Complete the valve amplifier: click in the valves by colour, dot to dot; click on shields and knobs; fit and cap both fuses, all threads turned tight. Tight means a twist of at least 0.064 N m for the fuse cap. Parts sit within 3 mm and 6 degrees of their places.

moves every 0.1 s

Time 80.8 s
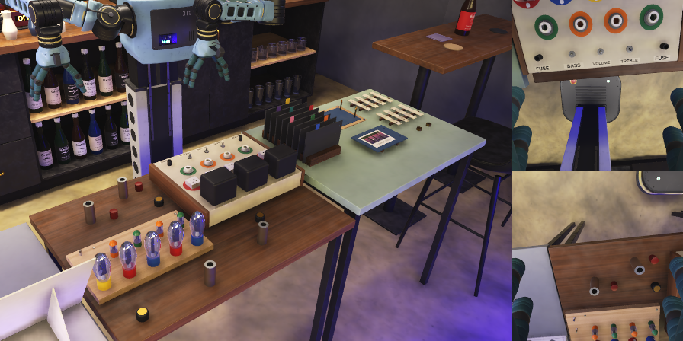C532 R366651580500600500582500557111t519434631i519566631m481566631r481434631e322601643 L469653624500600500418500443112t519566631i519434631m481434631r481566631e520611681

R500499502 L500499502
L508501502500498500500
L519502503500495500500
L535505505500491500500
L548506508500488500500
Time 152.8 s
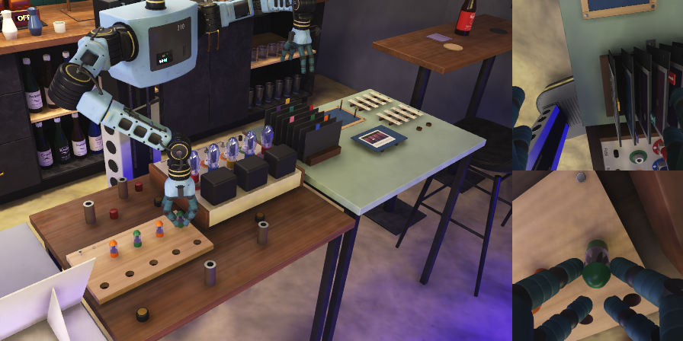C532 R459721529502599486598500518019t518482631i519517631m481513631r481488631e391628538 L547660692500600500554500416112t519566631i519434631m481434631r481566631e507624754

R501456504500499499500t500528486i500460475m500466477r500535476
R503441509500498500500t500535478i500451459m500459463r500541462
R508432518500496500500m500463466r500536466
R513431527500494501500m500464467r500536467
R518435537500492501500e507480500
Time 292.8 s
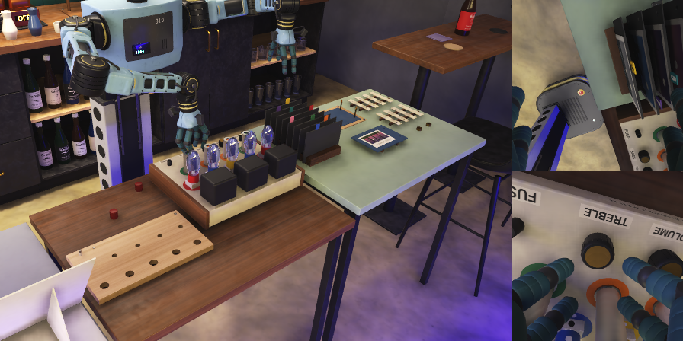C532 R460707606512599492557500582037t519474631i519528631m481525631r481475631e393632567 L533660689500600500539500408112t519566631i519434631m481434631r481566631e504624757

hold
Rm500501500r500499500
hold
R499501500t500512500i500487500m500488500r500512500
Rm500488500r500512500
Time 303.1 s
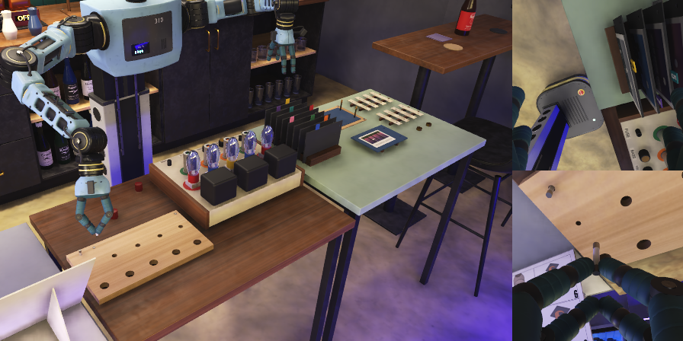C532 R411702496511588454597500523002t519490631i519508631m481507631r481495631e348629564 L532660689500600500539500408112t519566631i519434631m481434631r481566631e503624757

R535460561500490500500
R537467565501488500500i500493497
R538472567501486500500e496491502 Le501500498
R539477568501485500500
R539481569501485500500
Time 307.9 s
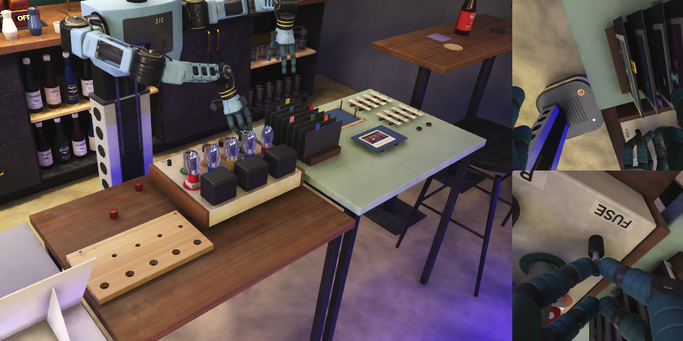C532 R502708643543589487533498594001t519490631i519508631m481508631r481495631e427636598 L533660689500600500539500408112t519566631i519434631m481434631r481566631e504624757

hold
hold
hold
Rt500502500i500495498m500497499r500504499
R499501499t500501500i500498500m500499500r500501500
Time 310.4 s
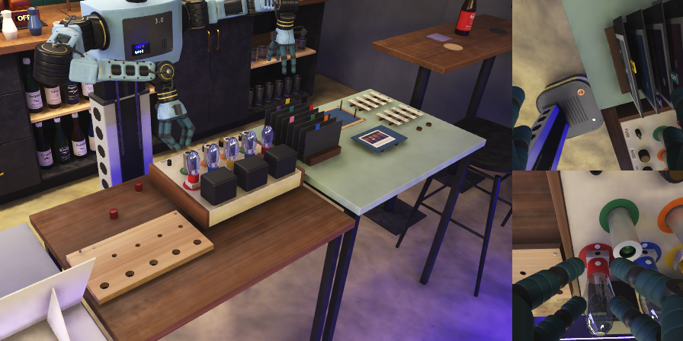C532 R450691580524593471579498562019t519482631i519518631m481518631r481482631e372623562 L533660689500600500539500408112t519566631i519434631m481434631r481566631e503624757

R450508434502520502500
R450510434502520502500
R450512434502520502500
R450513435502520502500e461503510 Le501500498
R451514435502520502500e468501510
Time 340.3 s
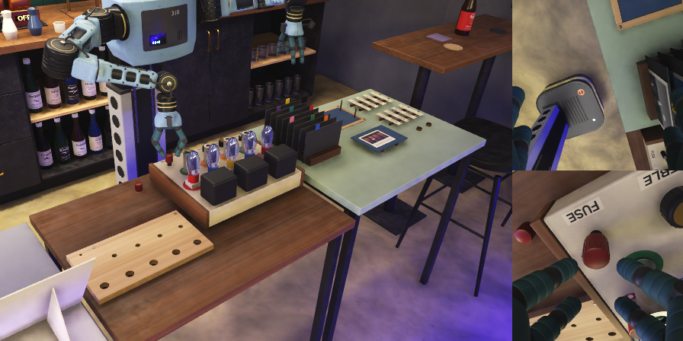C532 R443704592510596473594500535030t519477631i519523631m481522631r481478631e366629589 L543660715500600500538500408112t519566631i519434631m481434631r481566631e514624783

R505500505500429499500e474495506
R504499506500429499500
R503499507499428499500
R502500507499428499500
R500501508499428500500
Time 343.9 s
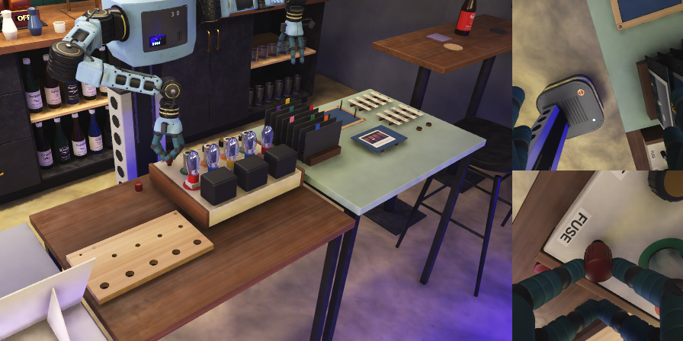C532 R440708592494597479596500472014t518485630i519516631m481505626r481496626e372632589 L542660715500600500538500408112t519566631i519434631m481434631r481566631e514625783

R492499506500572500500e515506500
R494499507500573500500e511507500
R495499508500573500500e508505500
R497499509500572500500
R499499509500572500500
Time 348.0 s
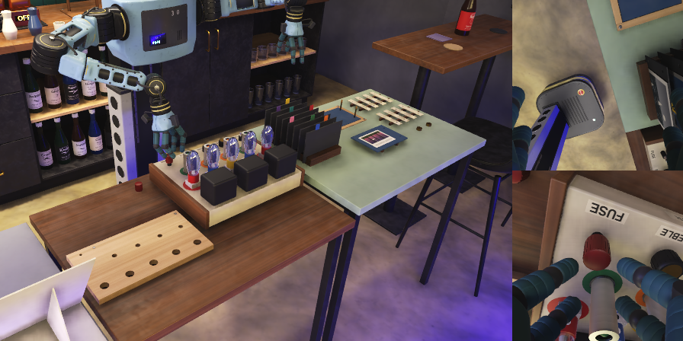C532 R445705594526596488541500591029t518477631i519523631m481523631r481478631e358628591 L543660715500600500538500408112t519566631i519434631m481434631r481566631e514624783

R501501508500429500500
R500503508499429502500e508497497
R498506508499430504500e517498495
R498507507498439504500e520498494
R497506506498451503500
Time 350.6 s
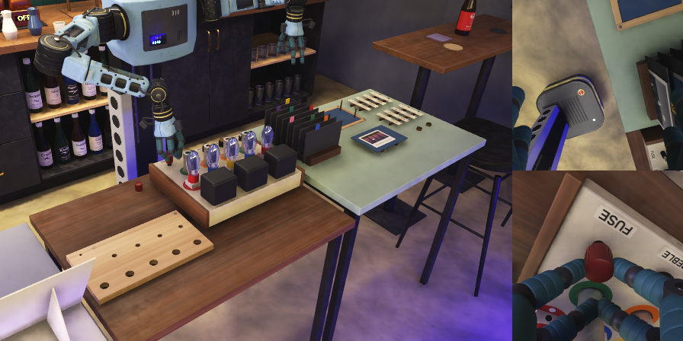C532 R445709594520598492539500592014t518486630i519516631m481505627r481496627e363628590 L543660715500600500538500408112t519566631i519434631m481434631r481566631e514624783

R493498495499572500500
R492498496499572500500
R491498498499572500500
R490498499499572500500e520503497
R491498501499572500500
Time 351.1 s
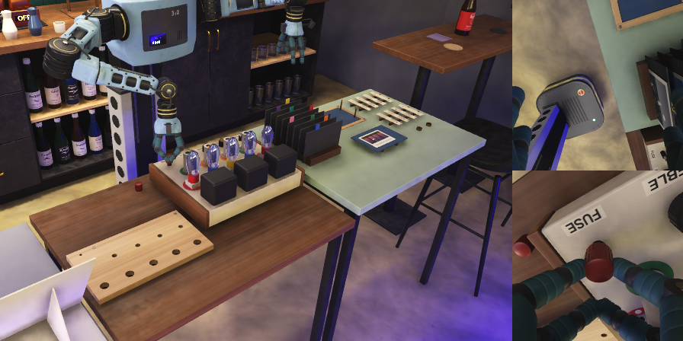C532 R441709591502598478599500511014t518486630i519516631m481505627r481496627e369630589 L542660715500600500538500408112t519566631i519434631m481434631r481566631e514624783

R491498503499572500500
R492498504500571500500
R493498506500571500500e512504499
R494498507500571500500
R495498508499572500500
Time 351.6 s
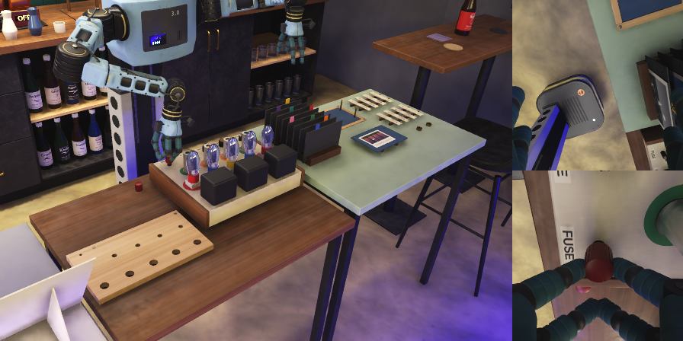C532 R438709593482597487559500420014t518486630i519516631m481505627r481496627e375632589 L543660715500600500538500408112t519566631i519434631m481434631r481566631e514625783

R497498508500572500500
R499498508500572500500e500506501
R500498508500571500500e495504501
R502498508500571500500e493503501
R503498507500570500500e489502501
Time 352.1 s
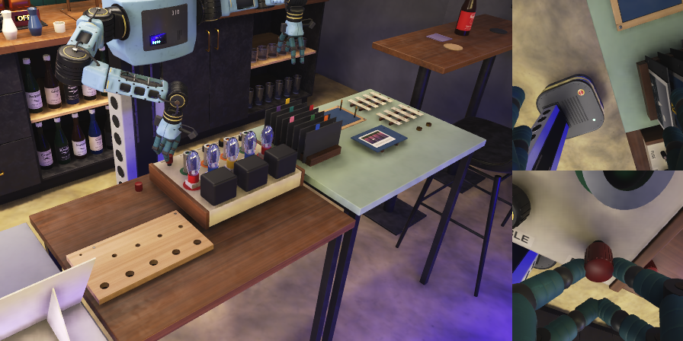C532 R437709598479597509460500408014t518486630i519516631m481505627r481496627e375634589 L543660715500600500538500408112t519566631i519434631m481434631r481566631e514624783

R504498505500562499500
R503498503500549499500t501534478i500453460
R501498502500531500500
hold
R499498500
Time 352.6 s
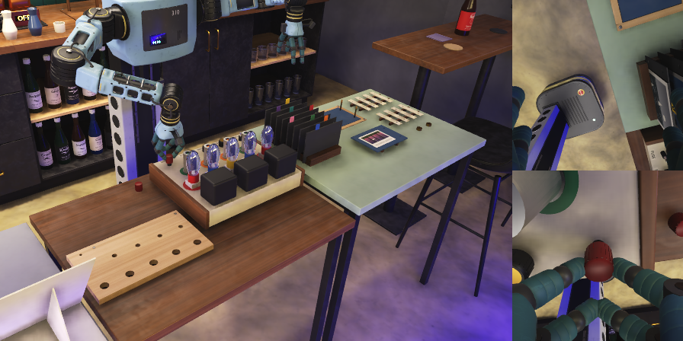C532 R439709600488597520413500451014t519486630i519516631m481505627r481496627e371635589 L543660715500600500538500408112t519566631i519434631m481434631r481566631e514624783

hold
R498498499499500499500
hold
hold
R498498500500500500500t500519491i500471484m500479486r500521486
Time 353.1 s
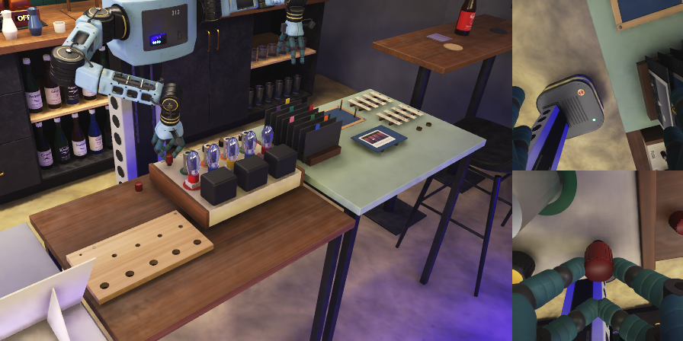C532 R439709600489597520412500452014t519486631i519516631m481505627r481496627e371635589 L543660715500600500538500408112t519566631i519434631m481434631r481566631e514624783

R498499500t500501500i500501500m500499500r500499500
R498498500t500498500i500502500m500502500r500498500
R498497500500498500500t500496500i500504500m500504500r500496500
R497495499501487501500t500493500i500507500m500511501r500490501
R497493497502474501500t499493500i500507500m500512502r500488502
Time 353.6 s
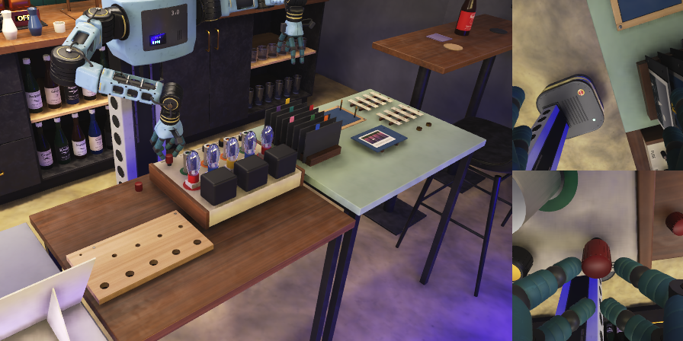C532 R439708599487597520414500449024t519480631i519521631m481510628r481490628e372635589 L542660715500600500538500408112t519566631i519434631m481434631r481566631e514624783

R496491495503456502500i500502500m500512503r500488503
R496490494503443503500t500499500m500508502r500492502e521494498
R496493494502435503500t500501500r500495501e521491498
R496496493501432503500m500503501
R497498493500431501500r500498500
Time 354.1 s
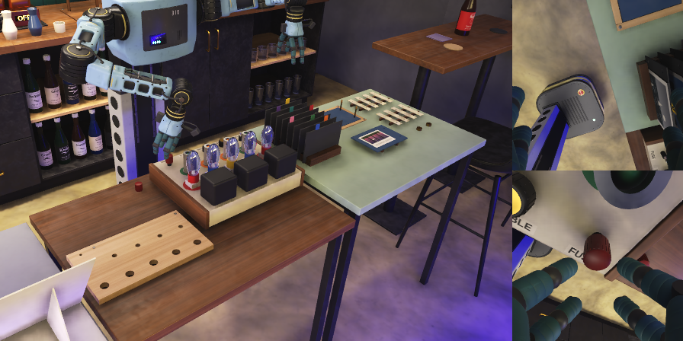C532 R437705596471596504487500401030t519477631i519523631m481522631r481478631e378633589 L543660715500600500538500408112t519566631i519434631m481434631r481566631e514624783

R499499492500430501500
R501499493500430500500
R502499493500430500500e494491499
R504499494500431500500 Le501500499
R505499495500431501500
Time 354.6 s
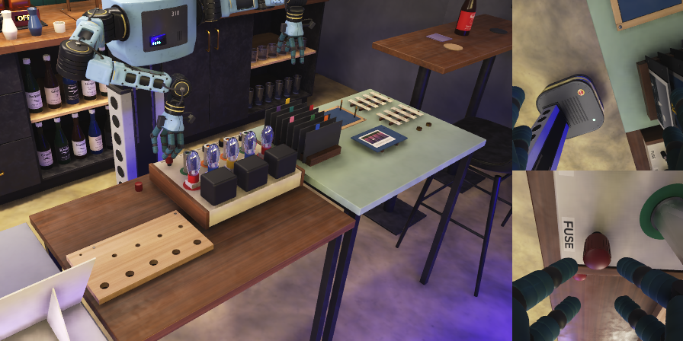C532 R439705593480596479571500430030t519477631i519523631m481523631r481477631e378630589 L543660715500600500538500408112t519566631i519434631m481434631r481566631e514625783

R506499496500431501500
R506500498500430500500
R506500500500430500500
R506500501500430500500
R506500503500430500500e472494504
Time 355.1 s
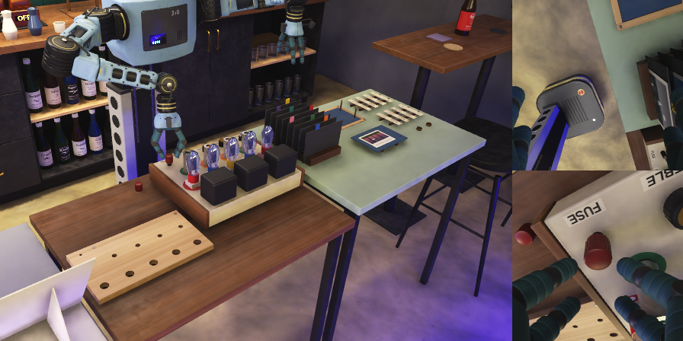C532 R443705592509596473594500535030t519477631i519523631m481523631r481477631e368628589 L543660715500600500538500408112t519566631i519434631m481434631r481566631e514624783

R506499504500430499500
R505499506500431499500
R504499506500431500500
R503500507500430500500
R501501507500430500500
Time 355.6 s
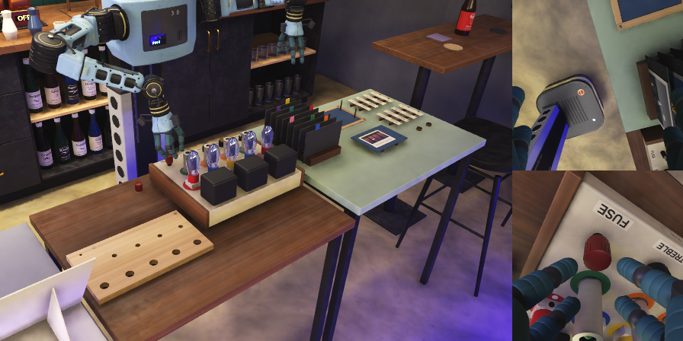C532 R445705595527596495519500598030t519477631i519523631m481523631r481477631e358627591 L542660715500600500538500408112t519566631i519434631m481434631r481566631e514624783

R500503508500430502500e504498498
R499506508499432504500e515498495
R498507508498440504500e519498494
R498506506498452503500e518499495
R498503504499469502500
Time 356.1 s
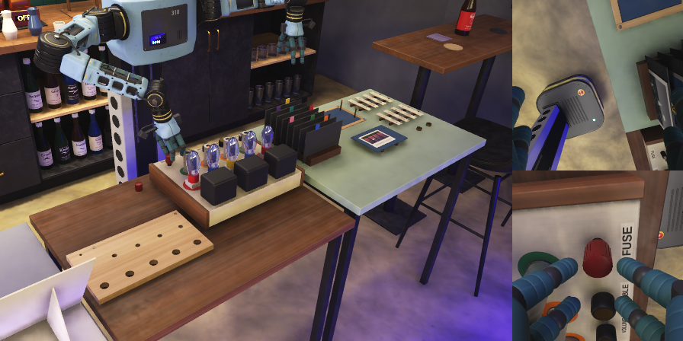C532 R445708598518597515437500578030t519477631i519523631m481523631r481477631e363626590 L543660715500600500538500408112t519566631i519434631m481434631r481566631e514624783

R498501502
hold
hold
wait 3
R499500501t500512500i500488500m500488500r500511500
R499501501
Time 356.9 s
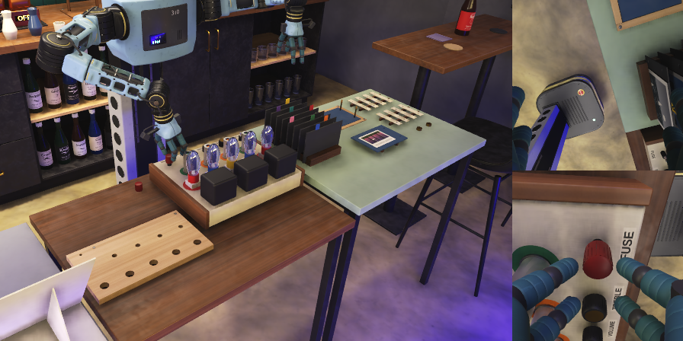C532 R444708598516597516431500572029t519477631i519523631m481522631r481477631e364626590 L543660715500600500538500408112t519566631i519434631m481434631r481566631e514624783

Rt500506500i500494500m500494500r500506500
R499502501t500509495i500485493m500487493r500513494
Rt500522487i500465478m500470480r500529481
R499501500500502500500t500533478i500453462m500459465r500540466
R500500499499513500500m500467471r500533472
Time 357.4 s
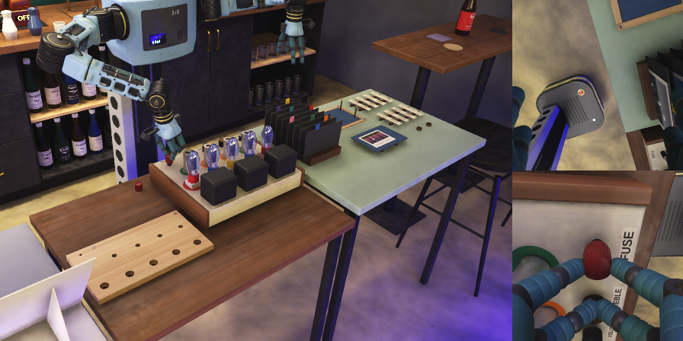C532 R445708599516597516432500573016t519484630i519516631m481504626r481495626e364626590 L543660715500600500538500408112t519566631i519434631m481434631r481566631e514624783

R500500497499528500500t500534479i500453462m500466471r500534472
R500500494500546500500t500533480
R500500492500560500500
R498499491500568500500e498499500
R497499491500572499500e502499499
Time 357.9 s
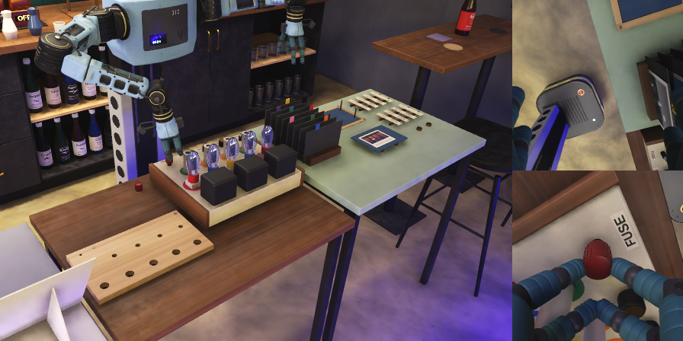C532 R446708596521598502489500599015t518485630i519516631m481504626r481495626e363626590 L543660715500600500538500408112t519566631i519434631m481434631r481566631e514624784

R495499492499573499500e506499498
R493499493499574500500
R492499494500574500500
R491499496500574500500
R490499498499573500500e520505497
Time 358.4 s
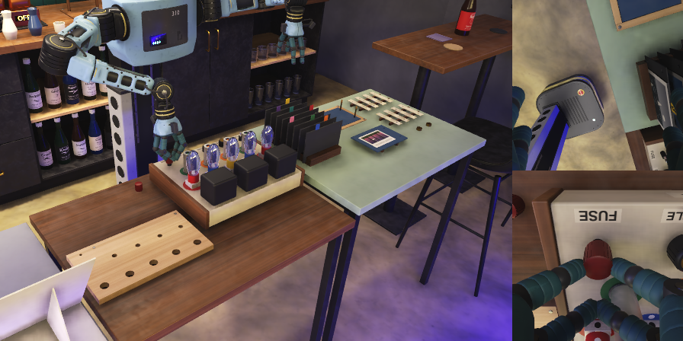C532 R444709592512598482582500557015t518485630i519516631m481504626r481495626e366627589 L543660715500600500538500408112t519566631i519434631m481434631r481566631e514624783

R489499500499573500500e522503497
R490499502499573500500e520502497
R490499504499573500500e518505498
R491499505500574500500e518507499
R492499507500574500500e513505499
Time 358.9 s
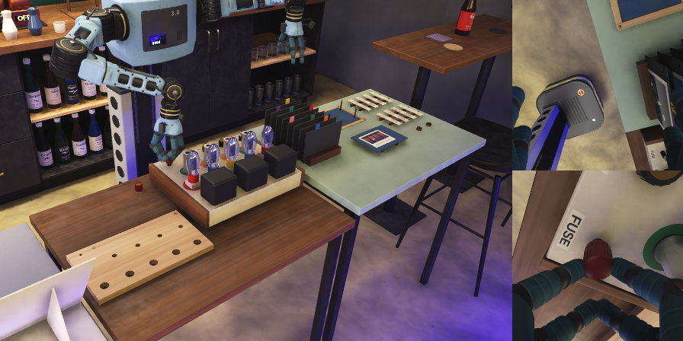C532 R440709591492597479594500465015t518485630i519516631m481504626r481495626e374629589 L542660715500600500538500408112t519566631i519434631m481434631r481566631e514624783

R494499509500573500500
R496499510499573500500
R498499510499573500500
R500498510500574500500e500507501
R502498509500574500500e496505501
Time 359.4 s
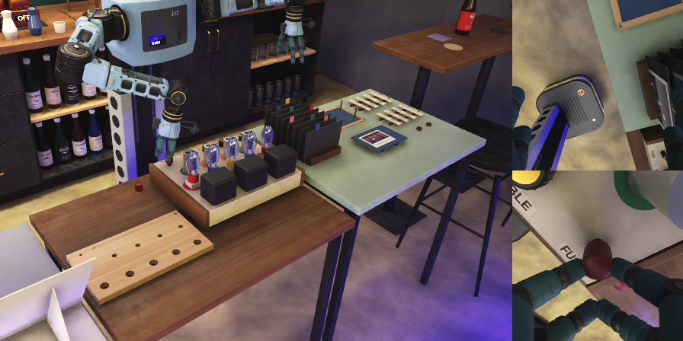C532 R437709596477597499504500400015t518485630i519516631m481504626r481495626e376632589 L542660715500600500538500408112t519566631i519434631m481434631r481566631e514624783

R504499508500572500500i500453460e493503501
R505499507500563499500e491503501
R504499504500550499500e493500500
R503498502500532499500e495499500
hold
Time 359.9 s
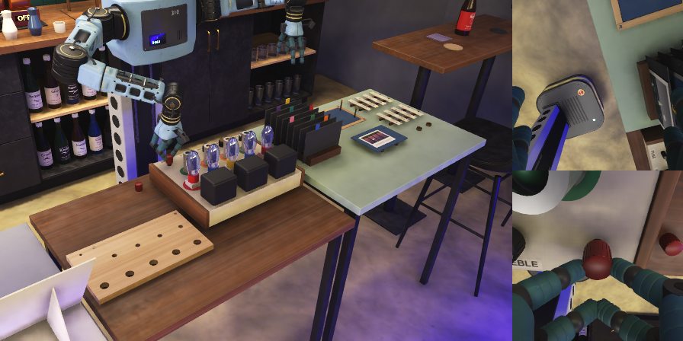C532 R438709599484597516429500430014t518485630i519515630m481504626r481495626e373633589 L542660715500600500538500408112t519566631i519434631m481434631r481566631e514624783

hold
hold
R501498499499501500500
hold
hold
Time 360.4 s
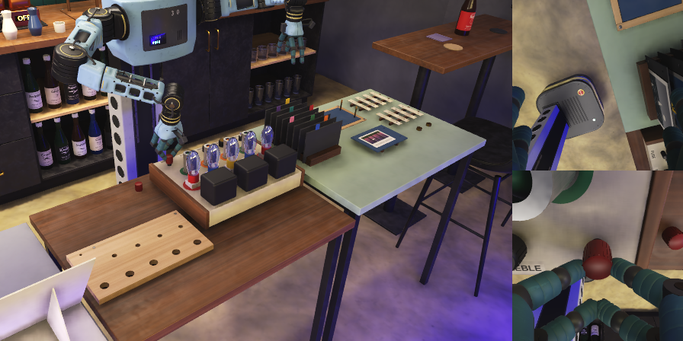C532 R438709599484597517425499434014t518485630i519515630m481504626r481495626e373633589 L542660715500600500538500408112t519566631i519434631m481434631r481566631e514624783

hold
R501498499500509499500
R502498500500517499500
R502498500499516499500
hold
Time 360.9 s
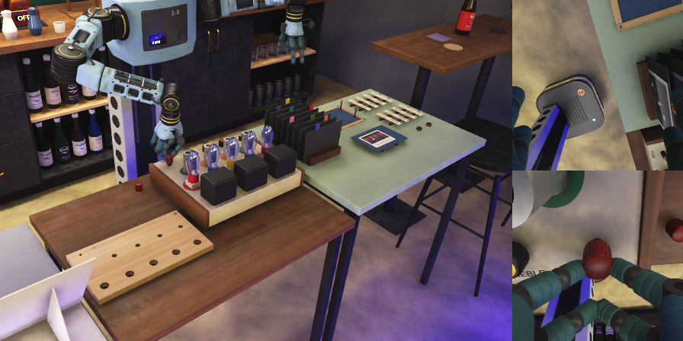C532 R439709600487597519417500444014t517485630i519515630m481504626r481495626e372634589 L543660715500600500538500408112t519566631i519434631m481434631r481566631e514624783

hold
Rt502532481i499454460
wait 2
R501498497t501517493i499472485m500481488r500519488
Rt499500500i500501500m500501500r500501500
R501499497t499498500i500502500m500502500r500498500
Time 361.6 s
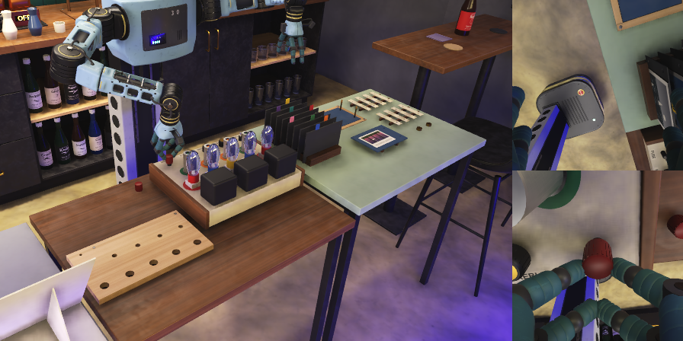C532 R439709600487597519416500446016t517484630i519516631m481505627r481494627e372634589 L542660715500600500538500408112t519566631i519434631m481434631r481566631e514624783

Rt500496500i500504500m500504500r500496500
R500500499500501500500t501491500i500508500m500512502r500488502
R499497500t501489501i500509500m500515503r500486503
R498487501t501494501i500506500m500514503r500486503
R497476500500498500500m500510502r500490502
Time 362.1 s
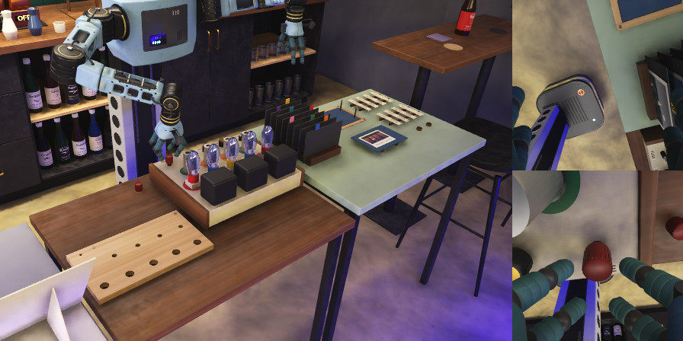C532 R439708599488597519415500447036t518473631i519526631m481519629r481481629e372633589 L543660715500600500538500408112t519566631i519434631m481434631r481566631e514624783

R494464497500487500500m500506501
R489458492500475500500m500504501r500496501
R482464488500465500500
R478476485500459500500
R476493484500456500500
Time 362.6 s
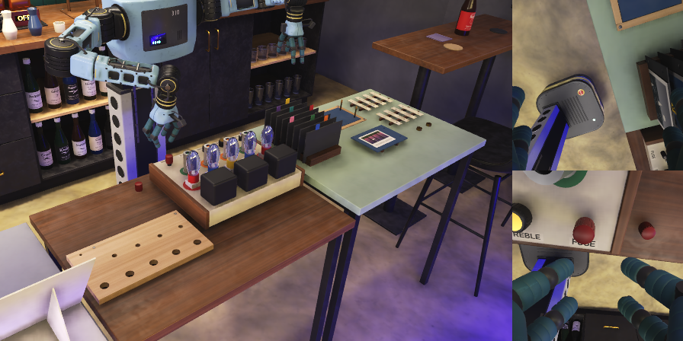C532 R435694596483598514434500425036t518474631i519526631m481525631r481474631e368628589 L543660715500600500538500408112t519566631i519434631m481434631r481566631e514624783

R476506483500455501500m500501500
R477516485500455501500e490501502
R479521486500455501500e491501502
R481525488500455500500
R482527489500455500500
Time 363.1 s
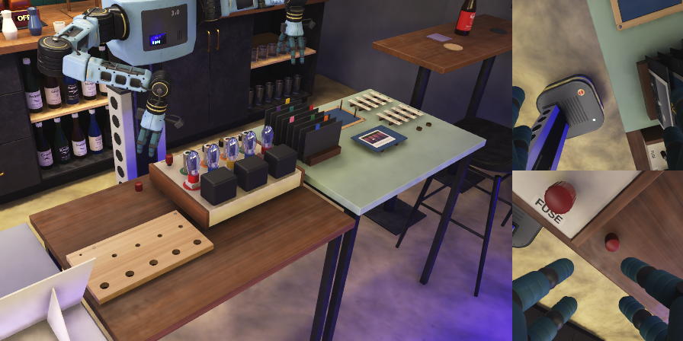C532 R425700588477597500501500400036t518474631i519526631m481526631r481474631e363629590 L543660715500600500538500408112t519566631i519434631m481434631r481566631e514624783

R484529491500455500500
R485530491500455500500
R487531492500455500500
R487532493500456500500
R489534495500461500500e492505503
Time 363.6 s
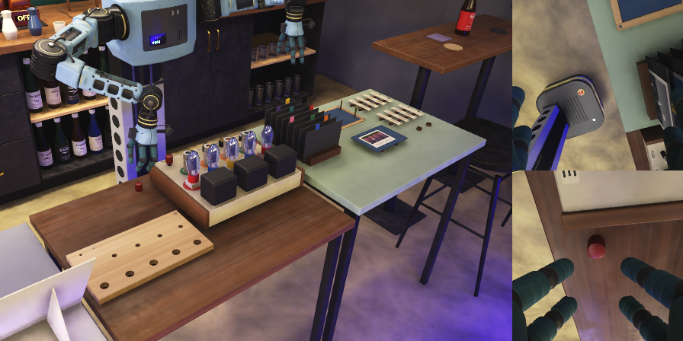C532 R420713583482597486562500422036t518474631i519526631m481526631r481474631e358632591 L543660715500600500538500408112t519566631i519434631m481434631r481566631e514624783

R490533495500468500500
R494523497500480500500
R496512499
hold
hold
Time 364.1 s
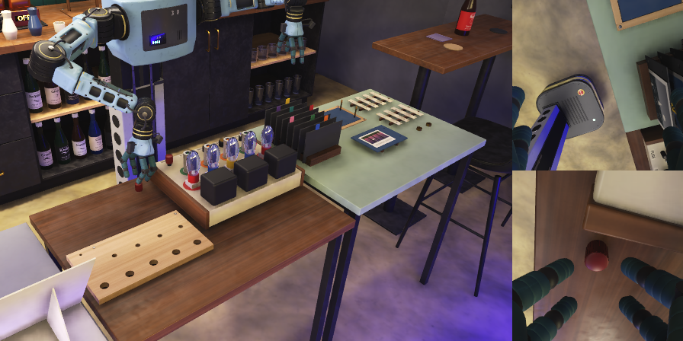C532 R417722582487597482582501443036t518474631i519526631m481526631r481474631e356634592 L543660715500600500538500408112t519566631i519434631m481434631r481566631e514624783

hold
R497502498
R494505495
R493510494499500499500
R493514495
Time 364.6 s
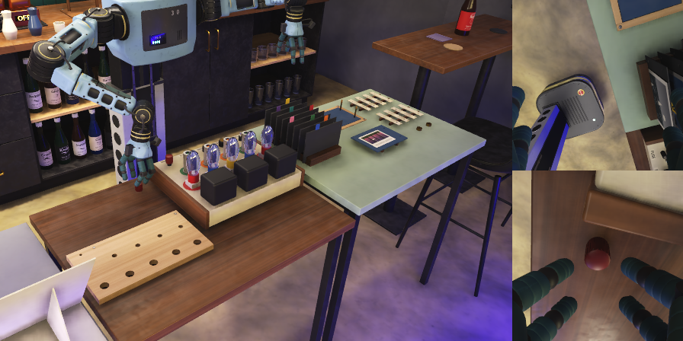C532 R416724580487597481582500443036t518474631i519526631m481526631r481474631e356634592 L543660715500600500538500408112t519566631i519434631m481434631r481566631e514624783

R495514497
R497512498
hold
R500503500
hold
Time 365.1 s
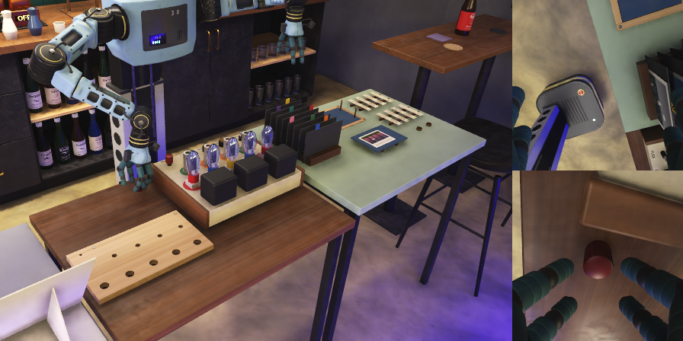C532 R415728579487597481582500443036t518474631i519526631m481526631r481474631e356635592 L543660715500600500538500408112t519566631i519434631m481434631r481566631e514624783

hold
hold
R499500501t500512500i500488500m500488500r500512500
R500501500
Rt500512500i500488500m500488500r500512500
R500501500t500502499i500497499m500498499r500502499
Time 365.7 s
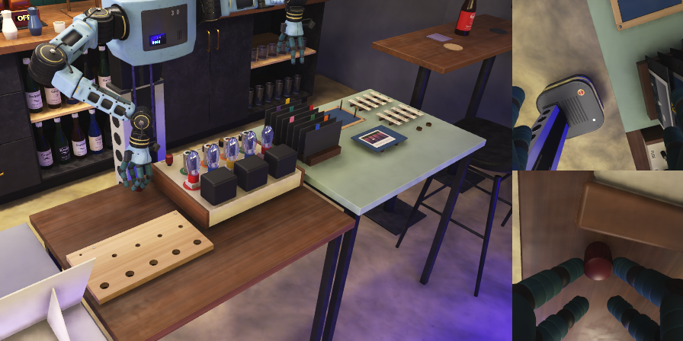C532 R416728579487597481582499443019t518483632i519519632m481515631r481485631e357636592 L542660715500600500538500408112t519566631i519434631m481434631r481566631e514624783

Rt500505497i500490496m500494497r500506497
R499498501t500510495i500482492m500488494r500512494
R499487501500498500500t500512495i500480491m500485493r500515493
R500472502500496500500t500513496i500480492m500488495r500512495
R504454504500490500500t500513495
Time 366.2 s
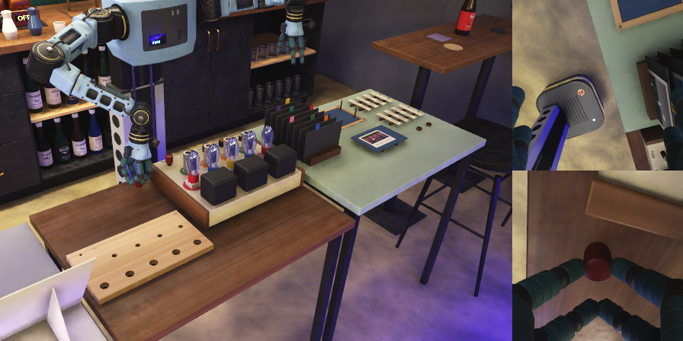C532 R416723580488597481584499446017t518484631i519517631m481506627r481494627e355634593 L543660715500600500538500408112t519566631i519434631m481434631r481566631e514624783

R509441508500484500500
R518434514500475500500e491482502
R526434520500468501500e500480498
R535440527500462501500
R544449533500458501500
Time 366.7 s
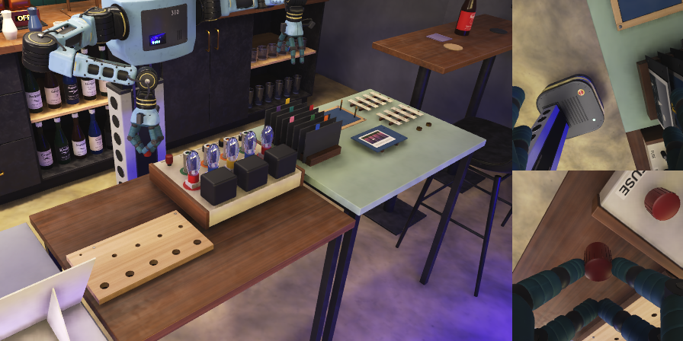C532 R426697587497597477599499484017t518484630i519517631m481506627r481494627e352627593 L542660715500600500538500408112t519566631i519434631m481434631r481566631e514624783

R551460538500457501500
R556470542500456500500
R559481544500456500500e555489489
R561488545500456500500
R562496545501457500500
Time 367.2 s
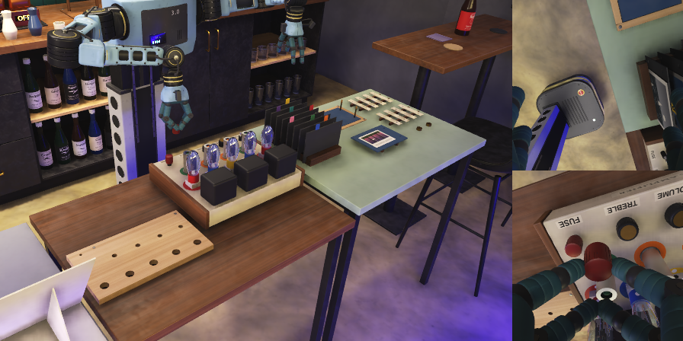C532 R450686606510597479589501546017t518484630i519518631m481506627r481494627e371622589 L543660715500600500538500408112t519566631i519434631m481434631r481566631e514624783

R562501545501457500500
R562506546501457499500
R562509546501456499500e562505510
R562512545500456499500e560505514
R561514544500457499500e559508519
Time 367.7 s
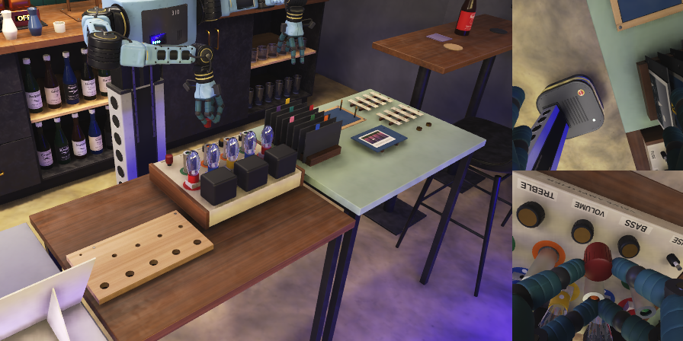C532 R476690626519598490544501590017t518484630i519518631m481506627r481494627e398623592 L543660715500600500538500408112t519566631i519434631m481434631r481566631e514624783

R561516544500461498500e557511523
R559517542501466498500
R551516536501475498500
R539513529500484499500
R524508518
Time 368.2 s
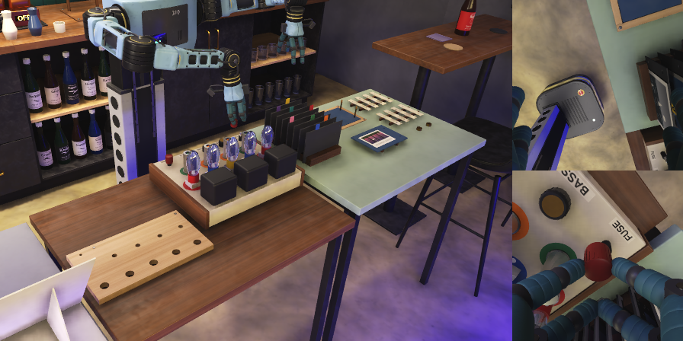C532 R496696641521598498506500600017t518484630i519518631m481506627r481494627e419628604 L543660715500600500538500408112t519566631i519434631m481434631r481566631e514624783

R511503509500497498500
R503501503
Rt500508498i500485495m500498500r500502500
Rt500505499i500490496m500503501r500497501
Rm500503501r500497501
